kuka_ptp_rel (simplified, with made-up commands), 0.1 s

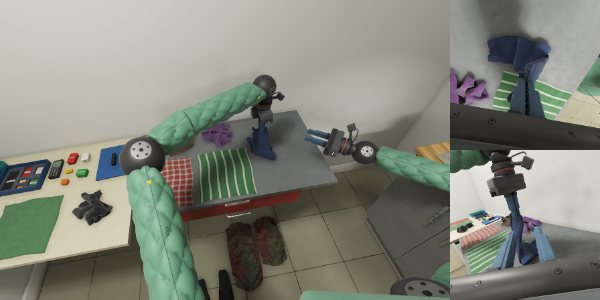R joints 49 84 -53 129 138 1 127, 696 -321 951, 73 69 0, 69 -73 0, 31. L joints 111 9 -103 79 -68 85 -25, 814 -160 938, 0 1 -100, -100 3 0, 3. Torso joints 450. Base. Camera 145 148 1645, 64 -13 -75, -28 -96 -7

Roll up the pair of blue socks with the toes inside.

L: PTP_REL {A1 0.21, A2 0.16, A3 0.12, A4 0.48, A5 0.11, A6 0.07, A7 0.32}
L: GRIP(1.3)
